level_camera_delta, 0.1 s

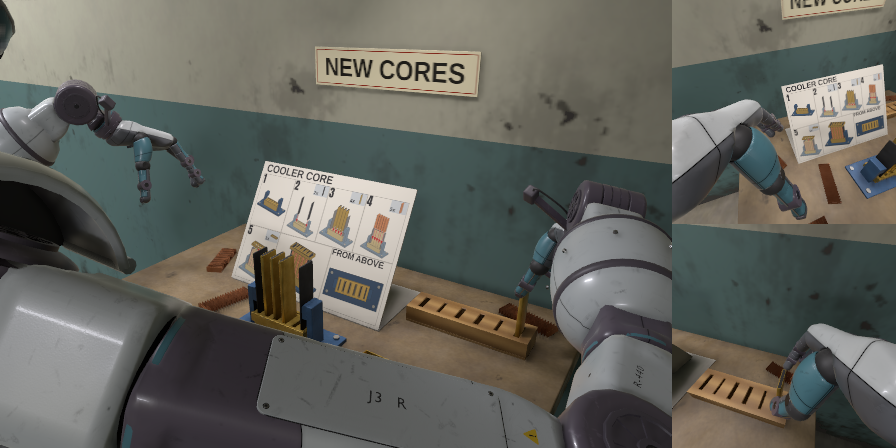R 351 462 850, -35 90 25, 59 0 81, 35, tips 22 20 153, 22 96 155, 9 54 92. L -369 358 1109, 35 91 -24, -58 0 -82, 119, tips 21 14 152, 30 -130 154, 6 -130 154. Base. Camera 612, 0 38 93, 100 1 0

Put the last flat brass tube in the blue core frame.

R499503502500501500493t499505500i500495500m500500500 L500500500t500500500i500500500m500500500 B500500500
